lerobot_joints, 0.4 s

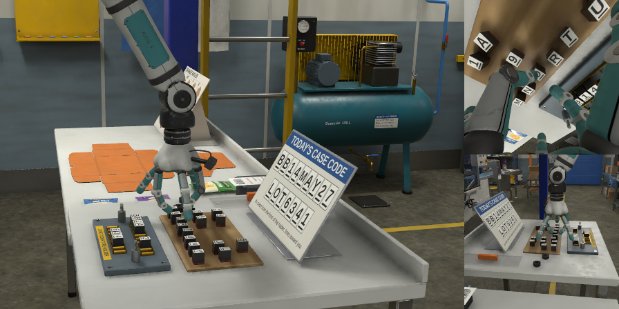R joints 0 54 96 0 30 -157, 608 -3 56, 0 -1 -100, -92 39 0, 92, tips 0 -23 147, 111 -36 130, 12 17 146, -69 95 129, -111 -36 130. Torso joints 863. Base. Camera 178 -1453 563, 35 90 -25, 93 -35 2
{"j1.pos": 0.3, "j2.pos": 53.8, "j3.pos": 96.0, "j4.pos": -0.5, "j5.pos": 30.0, "j6.pos": -157.2, "grip.pos": 58, "thumb_x.pos": 0.0, "thumb_y.pos": -22.6, "thumb_z.pos": 146.9, "index_x.pos": 110.9, "index_y.pos": -36.0, "index_z.pos": 129.7, "middle_x.pos": 12.3, "middle_y.pos": 17.1, "middle_z.pos": 146.3, "ring_x.pos": -69.2, "ring_y.pos": 95.2, "ring_z.pos": 129.4, "little_x.pos": -110.9, "little_y.pos": -36.0, "little_z.pos": 129.7, "t1.pos": 863.0, "forward.pos": 0.0, "left.pos": 0.0, "turn_left.pos": 0.0}

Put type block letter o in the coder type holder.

{"j1.pos": 0.1, "j2.pos": 55.3, "j3.pos": 93.8, "j4.pos": -0.3, "j5.pos": 30.4, "j6.pos": -157.1, "grip.pos": 58, "thumb_x.pos": 0.0, "thumb_y.pos": -22.5, "thumb_z.pos": 146.9, "index_x.pos": 112.3, "index_y.pos": -37.0, "index_z.pos": 129.1, "middle_x.pos": 12.3, "middle_y.pos": 16.9, "middle_z.pos": 146.3, "ring_x.pos": -69.1, "ring_y.pos": 94.8, "ring_z.pos": 129.3, "little_x.pos": -112.3, "little_y.pos": -37.0, "little_z.pos": 129.1, "t1.pos": 863.0, "forward.pos": 0.0, "left.pos": 0.0, "turn_left.pos": 0.0}
